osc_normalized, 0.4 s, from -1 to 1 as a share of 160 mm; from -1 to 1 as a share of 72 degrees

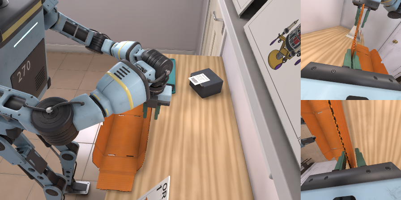R 555 -131 192, -8 1 -100, 100 0 -8, 27. L 543 59 128, 16 -98 -13, -98 -17 9, 2. Base. Camera 613 -734 811, -7 74 -67, 99 10 0

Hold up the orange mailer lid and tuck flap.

[-0.006, 0.102, -0.064, 0.000, 0.000, 0.000, 0.55, 0.000, 0.000, 0.000, 0.000, 0.000, 0.000, 0.99, 0.000, 0.000, 0.000]
